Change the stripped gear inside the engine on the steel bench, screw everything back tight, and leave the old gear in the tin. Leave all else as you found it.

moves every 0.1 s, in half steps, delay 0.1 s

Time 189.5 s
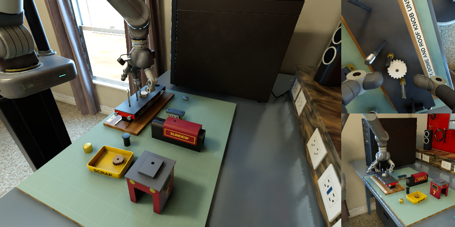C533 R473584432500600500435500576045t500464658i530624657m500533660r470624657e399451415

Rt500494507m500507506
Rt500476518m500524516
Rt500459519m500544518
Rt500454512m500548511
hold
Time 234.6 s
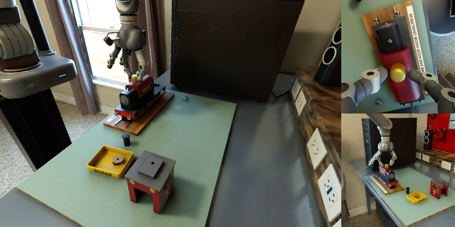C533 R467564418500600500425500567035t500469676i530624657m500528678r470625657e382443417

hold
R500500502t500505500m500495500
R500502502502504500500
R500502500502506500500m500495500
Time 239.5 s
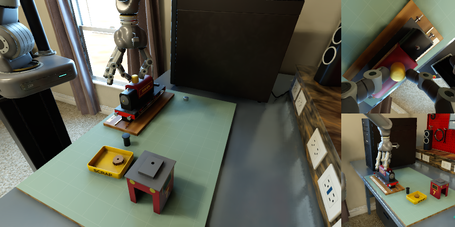C533 R467563418500600500408500461027t500473675i530595677m500523678r470606672e383443429

R500484500500404500500t500499500i500504498r500502499
R500486500500404500500t500499500i500516491r500510493
R500492500500404500500t500499500i500518489m500502500r500511492
R500498498500404500500i500518489r500507495
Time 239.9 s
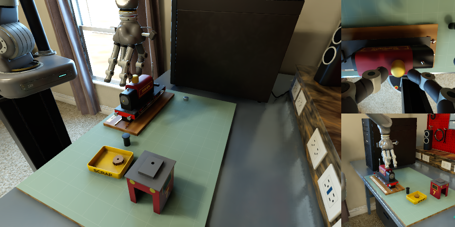C533 R467560418501600500459500409032t500471676i530604672m500526678r470611668e381442427

R500500498500404502500t500499500i500515489r500509492
R500500500500404502500i500511491r500509492
R500500500500404500500r500509492
R500500500500404500500i500503497
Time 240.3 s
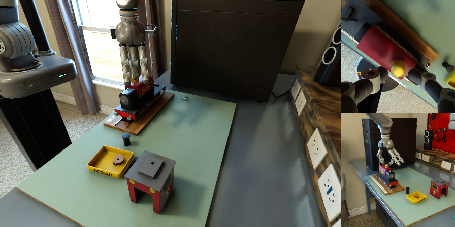C533 R467560418500600500532500405034t500470676i530619662m500528678r470617664e381442426

R500500502500404500500r500507494
R500500502500404500500i500503497
R500500500500404500500i500503497
R500500498500404500500i500503497r500504496
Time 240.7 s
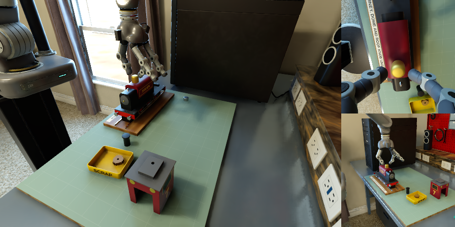C533 R467560419500600500588500452034t500470676i530617663m500528678r470622660e381442425

R500500500500404500500
R500500500500406500500i500505496
R498500500500406500500i500506495r500504496
R498500500500404500500
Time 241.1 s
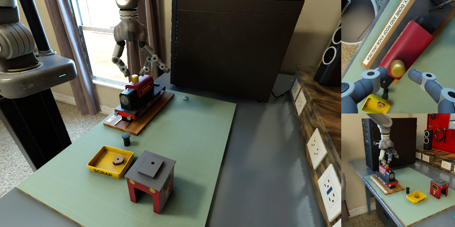C533 R467560419501600500597499524034t500470676i530617664m500528678r470622660e381442423

R500500500500404500500i500505496e502500502
R500500500500404500500i500505496
R500500502498404500500i500505496
R500500498498404500500i500503497
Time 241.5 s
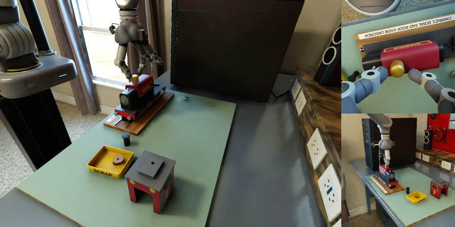C533 R467560419500600500554499584034t500470676i530622660m500528678r470622659e381442423

R500500498500404500500
R500506500500404500500i500502498
R498514500500402500500
R498516500500400500500
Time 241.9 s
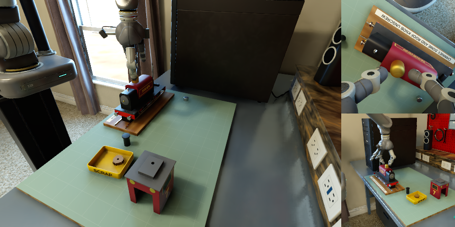C533 R467561419500600500482500598034t500470676i530624657m500528678r470622659e381442421

R500516500500400500500
R500512500500420500500
R500504500500460500500
R500500500
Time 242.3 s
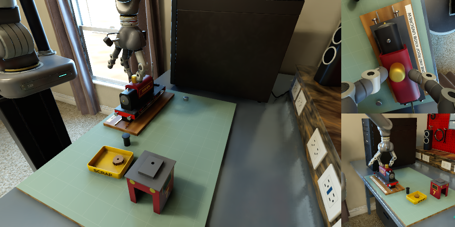C533 R467564419500600501425500566034t500470676i530625657m500528678r470622659e382443419

hold
hold
R500500498498502500500t500504500m500496500r500503497
R500502500498504500500
R500502500500506500500t500504500m500496500
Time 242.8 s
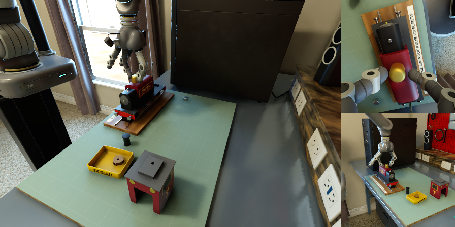C533 R467564418500600500426500567033t500471676i530625657m500527678r470622659e382443419

R500500500500508500500t500504500m500496500r500503497
R500500500500518500500t500502499m500497499r500503497
R500500500500534500500t500509497i500495504m500485495r500501499
R500500500500562500500t500518493i500493506m500473488r500498502
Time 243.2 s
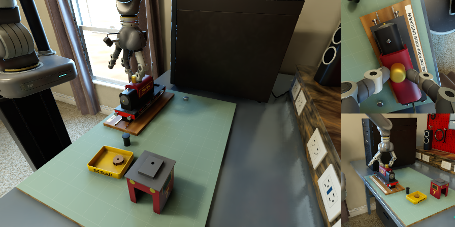C533 R467564419500600500434500575025t500474676i530624657m500523677r470621661e383443419

R500500500500586500500t500524490i500493506m500466483r500494505
R500498500500594500500i500492506m500468484r500493506
R500498500500596498500i500492506m500467485r500492506
R500498500500596498500t500522491i500492506m500468485r500494504
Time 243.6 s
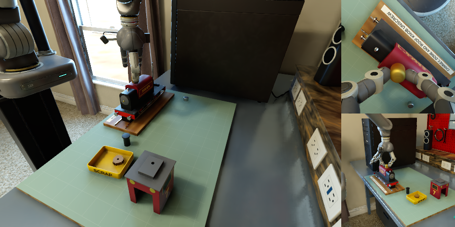C533 R467564419500600500484500599021t500476675i530617663m500520677r470615665e383443420

R500498500500596500500i500492505m500469486r500495503
R500498500500596500500t500521492i500492505m500470486r500495503
R500498500500596500500t500520492i500492505m500470487r500494503
R500498500500596500500i500492505m500471487r500494504
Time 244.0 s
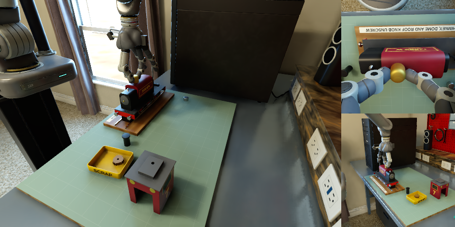C533 R467565418500600500555500583021t500476675i530607670m500520677r470608670e383443422

R500498500500596500500r500494503
R500498500500596500500i500497502r500495503
R500498500500596498500t500519493i500499500m500472488r500498501
R500498500500596498500r500497501
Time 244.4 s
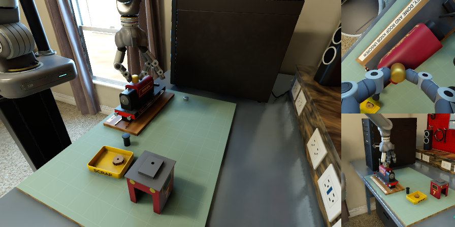C533 R467565418500600500597500523021t500476675i530600675m500521677r470601674e383443424

R500498500500596500500
R500498500500596500500i500498501
R500498500500596500500i500497501m500473488r500497501
R500498500500596500500t500518493m500474489r500497501
